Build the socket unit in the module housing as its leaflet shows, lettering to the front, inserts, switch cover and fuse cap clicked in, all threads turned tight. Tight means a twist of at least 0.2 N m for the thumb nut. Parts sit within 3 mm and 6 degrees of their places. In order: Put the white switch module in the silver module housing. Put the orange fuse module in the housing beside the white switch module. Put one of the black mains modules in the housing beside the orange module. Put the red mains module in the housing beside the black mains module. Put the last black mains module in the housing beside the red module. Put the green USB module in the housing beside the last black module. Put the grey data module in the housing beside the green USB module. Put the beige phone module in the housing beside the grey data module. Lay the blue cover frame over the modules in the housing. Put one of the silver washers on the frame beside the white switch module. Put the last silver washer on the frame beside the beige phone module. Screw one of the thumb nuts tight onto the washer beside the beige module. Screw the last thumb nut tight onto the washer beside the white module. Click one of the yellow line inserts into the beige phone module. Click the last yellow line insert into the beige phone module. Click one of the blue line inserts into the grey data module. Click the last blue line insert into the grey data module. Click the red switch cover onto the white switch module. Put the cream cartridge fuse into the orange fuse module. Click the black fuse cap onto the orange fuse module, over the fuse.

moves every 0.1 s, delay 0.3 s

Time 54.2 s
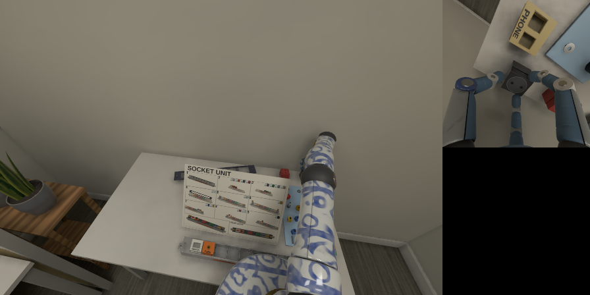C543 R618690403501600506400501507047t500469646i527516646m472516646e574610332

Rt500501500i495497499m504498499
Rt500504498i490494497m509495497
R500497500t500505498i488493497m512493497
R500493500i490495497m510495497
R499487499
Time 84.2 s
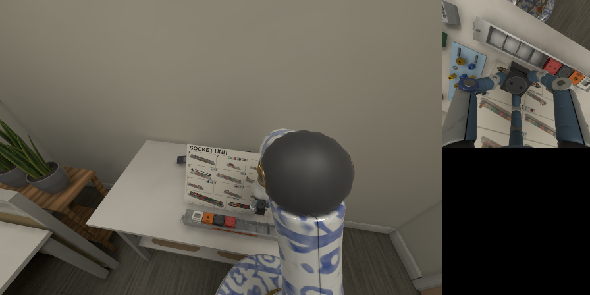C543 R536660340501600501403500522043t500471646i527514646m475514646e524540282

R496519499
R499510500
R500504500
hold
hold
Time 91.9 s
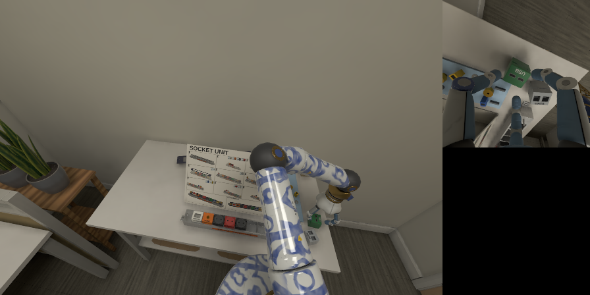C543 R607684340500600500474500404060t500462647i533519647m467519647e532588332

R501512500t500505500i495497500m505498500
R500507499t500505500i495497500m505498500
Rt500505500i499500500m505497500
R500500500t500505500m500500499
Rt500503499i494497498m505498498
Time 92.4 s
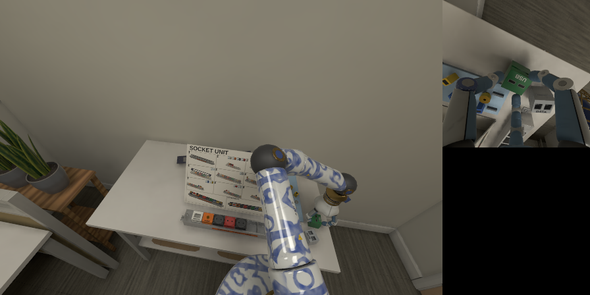C543 R607690341501600500475500403047t500470647i528516647m473516647e533591333

Rt500505497i489494496m509495496
Rt500506497i487492495m512494496
hold
R500497500i488494496m511496497
R500493500i488495496
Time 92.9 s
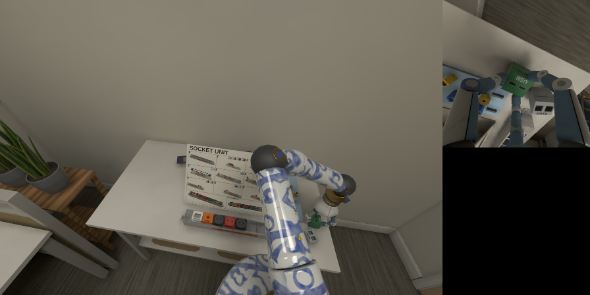C543 R607690340501600500475501403043t500473646i527515647m474515646e533591333

R499487500500497500500
R496484499500492500500
R489483499499480500500e488488494
R483484498499469500500e484485491
R479488497500461501500e484481489
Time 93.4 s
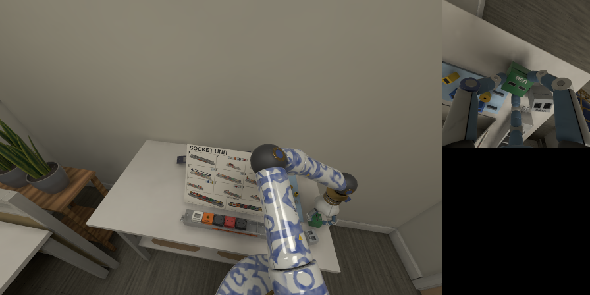C543 R607687340501600500477501403042t500473646i526514646m474514646e533589332

R477492497500457501500m512497496e485481488
R477494497499455500500e486481487
R476496498499455500500e487482487
R477497497499455501500e489482487
R477496497499455501500e491482485
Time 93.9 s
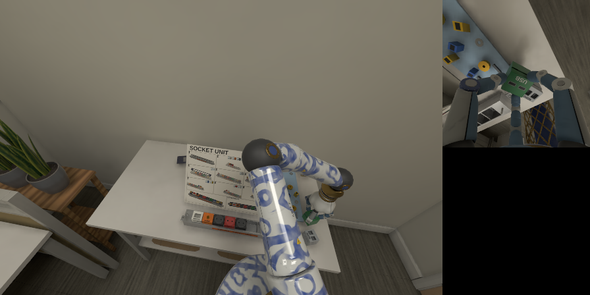C543 R596680339501600500543500410042t500473646i527514646m474514646e523578325

R477496497500455501500i488496496e491481484
R477496497500455501500e492481484
R476496498499455501500e494481483
R476496498499455501500e495481482
R477496497500455501500e497482482
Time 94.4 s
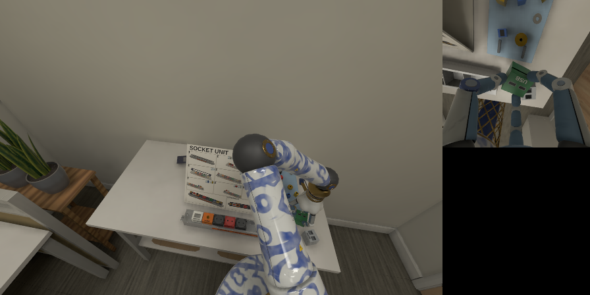C543 R585678338501600500594499465042t500473646i527514646m474514646e519570319

R477496497500455501500e498482482
R477496497499455501500e500482482
R477496497499455501500e501483482
R477497497500455501500e502484482
R477496498500455501500
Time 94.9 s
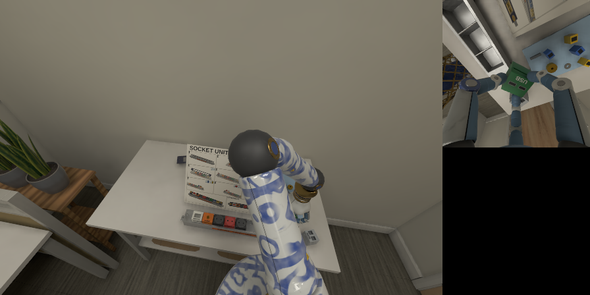C543 R571676336501600500583499555042t500474646i526515646m474514646e516557307

R476496498500455501500t500505499m512498497
R477496497500455501500
R477496497499455500500e503489485
R477496497499455500500e502491486
R476496498500456501500e504491486
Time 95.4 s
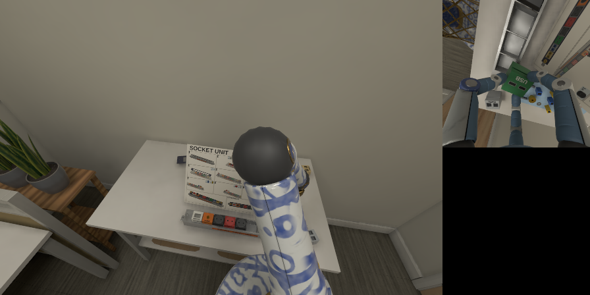C543 R559674335500600500521500598042t500474646i527515646m474515646e518550299

R477496498500456501500e505491487
R477497497500455501500e506492489
R477497497499456501500i487497497m512496496e506493490
R479499498499459501500e504496493
R482501498500464501500e503498496
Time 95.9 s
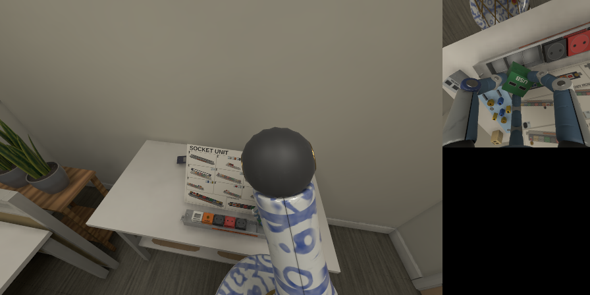C543 R546672333501600500440500580042t500474646i527515646m475515647e520545291

R487504498500475501500e502499501
R493506499500486501500
R497505500500493500500
hold
R499500499
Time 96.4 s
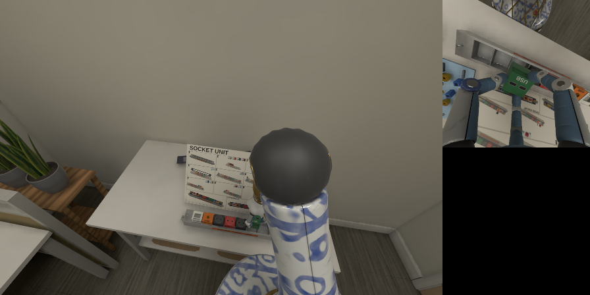C543 R536673332500600499403500522042t500474646i527516647m475515647e522543288

hold
R500500500t500503499i487496496m512497496
hold
hold
R502503500501500501500
R503506501
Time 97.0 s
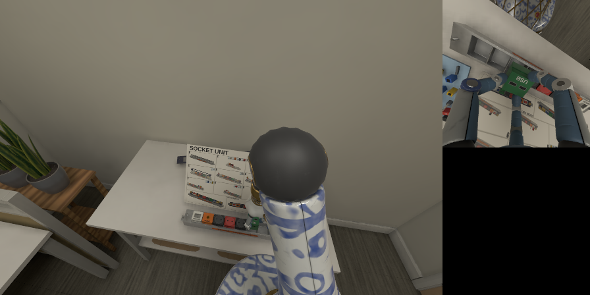C543 R535674332500600499401500516042t500474646i527516647m475515647e522543289

R502509501500500501500
R501510500500500501500
R500511500
R500512500
R500513501
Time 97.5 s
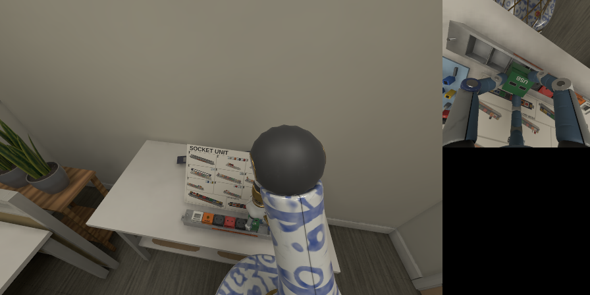C543 R535678332499600500401499516042t500474646i527516647m475515647e523544292

R500515500
R500517501
R500515500
R500509500
hold
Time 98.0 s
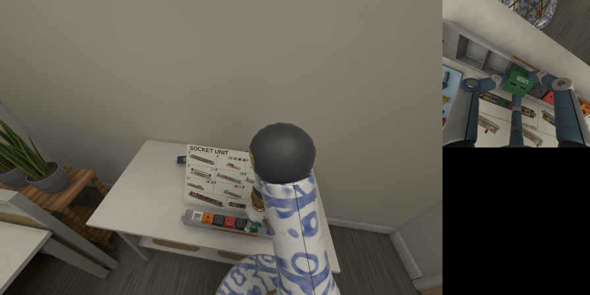C543 R535685332499600500401499516042t500474646i527516647m475515646e524548298

hold
Rt500502499i489497497m509498498
Rt500501500i496499499m503499499
Rt500499500i501500500m499500500
Rt500499500i501501500m499501500
Rt500498500i501501500m499501500
Rt500498500i502502500m498502500
Rt500493500i505503500m495503500
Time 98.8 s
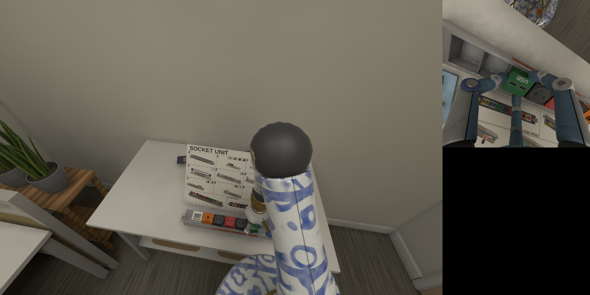C543 R535689332499600500401499516044t500473646i528516647m474515646e525550302

Rt500491500i505504500m494504500
Ri503502499m496502500
Rt500496500i500500499
R500499500m499500500
R500497500
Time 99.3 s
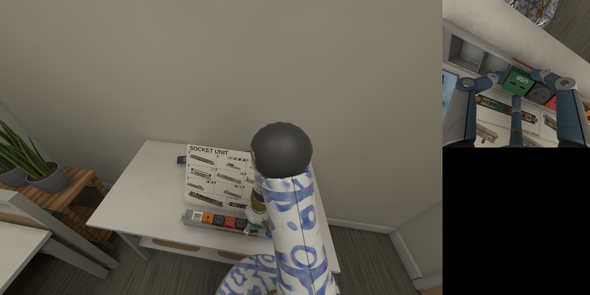C543 R535688332499600500401499516058t500465647i534519647m469519647e525550302

R500495500
R502491499500501500500
R507487498500504500500
R520486496500512500500
R534487494500520500500e508493492
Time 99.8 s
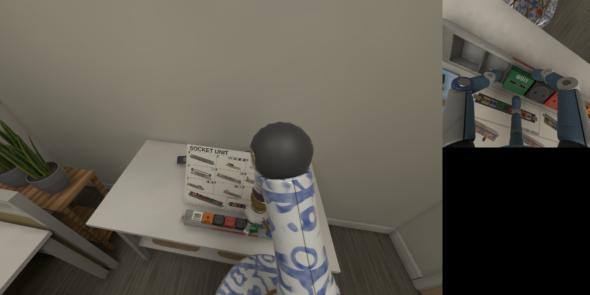C543 R535687332498600500401499516060t500462647i533519646m467519647e525550301

R547491492499527499500e513497498
R555495491499532499500e519500505
R560498491499534499500e522503510
R560500490500535499500e523506514
R560501490500535499500e523508516
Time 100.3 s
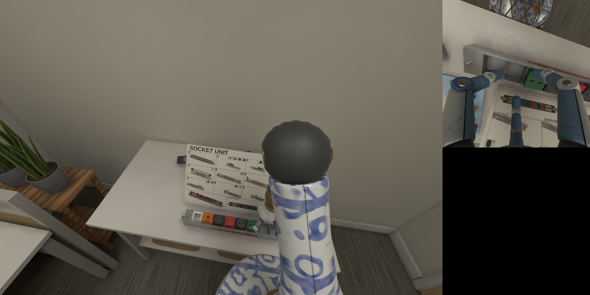C543 R549681330499600501410499543060t500462647i533519646m467519647e529546297

R559501490499534499500e523511516
R552503492499530499500e521513516
R542505493500524499500e519513515
R528507495500516499500
R515507497500509499500
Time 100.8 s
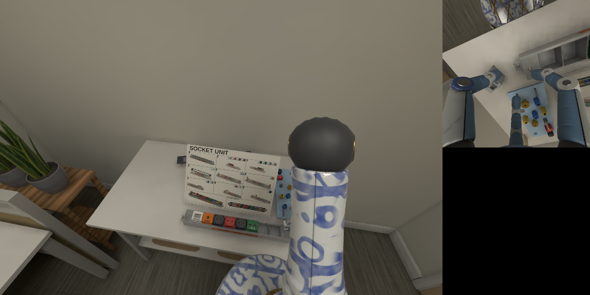C543 R582680324499600500455499589060t500462647i533519646m467519647e543549304

R506505499
R502502500500501499500
hold
R500500500500500500500
hold
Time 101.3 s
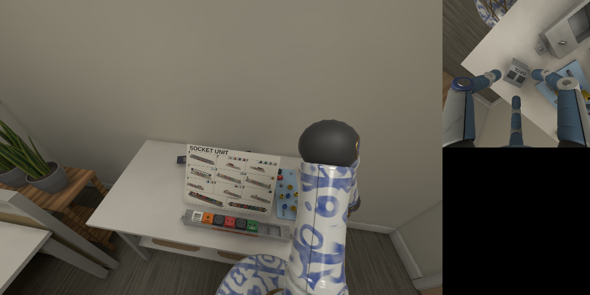C543 R596684322500600500481500598060t500462647i533519646m467519647e550554310

hold
hold
R499507500501501500500t500505500i496498500m504497500
R498513499
R499515499500501499500t500505500i496498500m504498500
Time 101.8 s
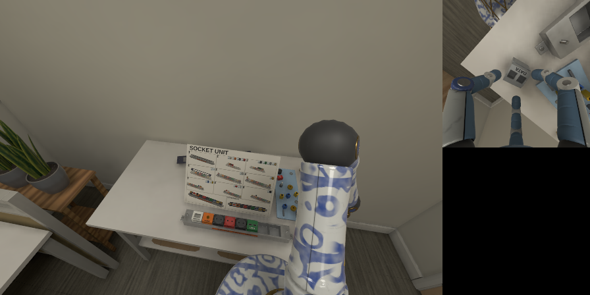C543 R596684322500600500481500598060t500462647i533519646m467519647e550555310

R499513500t500505500i496498500m505498500
R500507500t500505500i496498500m505498500
Rt500505500i496498500m504497500
Rt500505500i501500500m500500499
Rt500502499i496498499m504498498
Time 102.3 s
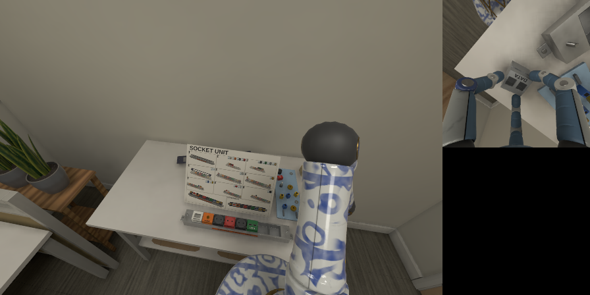C543 R596690322501600500482500598049t500469646i529517646m472516647e553557313

Rt500505498i491495497m509495497
Rt500505497i488494496m512494496
Rt500505498m511495497
R500497500m510496497
R500493500i490496497
